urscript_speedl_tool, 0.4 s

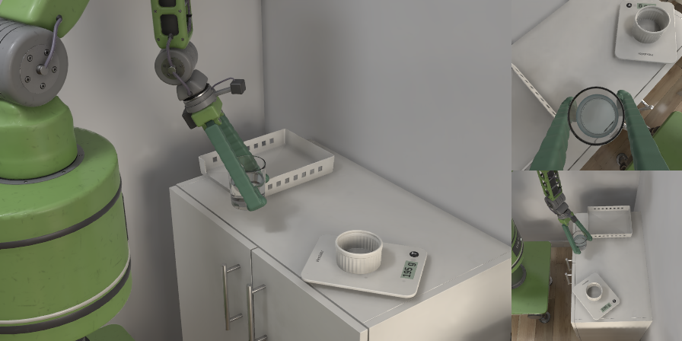R -26 850 1566, 46 89 -3, -6 0 -100, 81. Camera 937, -1 46 89, 100 3 0

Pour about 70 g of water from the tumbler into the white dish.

speedl(in_tool([0.016, -0.001, -0.030, 0.00, 0.00, 0.00]), a=5)
rq_move(141)
